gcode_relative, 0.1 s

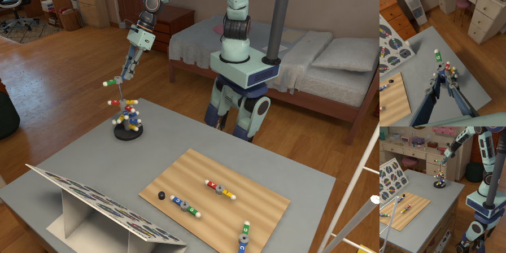R 571 -31 1123, 54 2 -84, 6 -100 1, 15. Base. Camera 892 943 1641, -42 -66 -63, -84 55 -2

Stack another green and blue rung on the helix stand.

G91 G1 X0.5 Y0.9 Z-10.9 A0.0 B0.0 C0.0 S0.0
